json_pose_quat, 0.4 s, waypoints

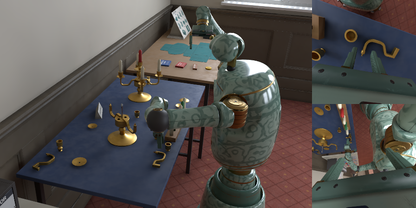R 255 -332 440, -7 65 -76, -99 -10 1, 110. L 408 88 62, -8 0 -100, 5 100 0, 36. Base. Camera 245 1487 985, 12 -89 -45, -99 -15 3
{"right": {"position": [0.255, -0.332, 0.440], "rotation": [0.231, -0.694, 0.630, 0.261], "gripper": 0.110}, "left": {"position": [0.408, 0.088, 0.062], "rotation": [0.040, -0.026, -0.999, -0.001], "gripper": 0.036}, "base": [0.000, 0.000, 0.000]}

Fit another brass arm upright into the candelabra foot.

{"left": {"position": [0.406, 0.090, 0.014], "rotation": [0.059, -0.053, -0.997, -0.002]}}
